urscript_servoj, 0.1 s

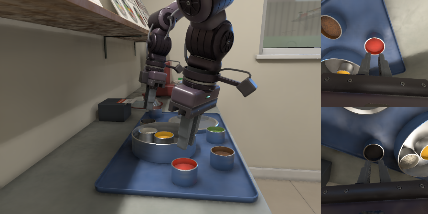R joints 68 22 -108 61 -45 -8 98, 566 -132 98, 18 10 -98, -51 86 0, 17. L joints 56 45 -99 94 -44 -28 98, 430 164 98, 18 -10 -98, 50 87 0, 17. Torso joints 946. Base. Camera 423 607 280, 13 -96 -24, -99 -13 -1
servoj([1.1837, 0.3888, -1.8832, 1.0623, -0.7904, -0.1349, 1.7142]) # right
rq_move(216) # right
servoj([0.9792, 0.7768, -1.7242, 1.6394, -0.7714, -0.4863, 1.7113]) # left
rq_move(216) # left
set_torso([0.946])
set_base([0.000, 0.000, 0.0000])

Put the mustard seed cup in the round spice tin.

servoj([1.1751, 0.3811, -1.8848, 1.0448, -0.7827, -0.1311, 1.7074]) # right
